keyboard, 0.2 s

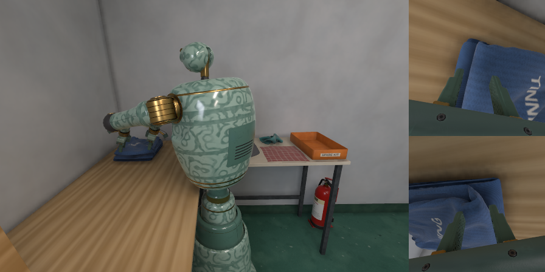R -388 457 1232, -37 90 24, -4 25 -97, 39. L -578 461 1221, -36 90 26, 4 -27 96, 41. Base. Camera 1357, -1 31 95, 100 4 0

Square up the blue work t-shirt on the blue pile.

R> a6 f11 w2 k1 z3 L> a3 f11 w4 k2 q1 j1
